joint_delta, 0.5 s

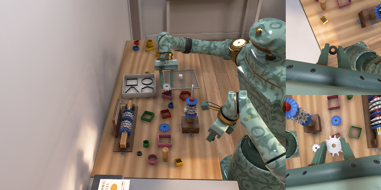R joints 86 53 -47 111 -118 114 -60, 521 -200 180, 11 47 -88, 98 -20 1, 37. L joints 97 54 -54 129 136 -119 -115, 458 182 188, 22 -27 -94, -76 -65 1, 21. Torso joints 178. Base. Camera 818 816 937, -13 -78 -61, -97 22 -6

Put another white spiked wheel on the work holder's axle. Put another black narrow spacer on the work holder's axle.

R677406480535526639583495 L519510512476546482459479 B500500500
